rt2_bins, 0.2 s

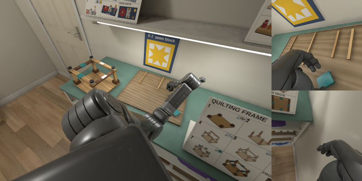R 278 -378 203, -25 5 -97, 95 -16 -26, 96, tips 15 -12 123, 21 106 124, 4 106 125, -13 107 122, -28 104 102. L 505 409 55, 0 0 -100, -20 -98 0, 43, tips 15 -17 124, 24 -75 125, 6 -76 125, -10 -40 66, -21 -39 59. Base. Head 62 46. Camera 30 70 618, 32 62 -72, 88 -47 0

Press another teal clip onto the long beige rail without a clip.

0 128 128 128 128 128 128 0 128 128 128 128 128 128 128 128 128 128 128 128 128 128 128 128 128 117 128 128 126 141 128 128 128 128 128 128 128 128 128 128 128 128 128 128 128 128 128 128 128 128
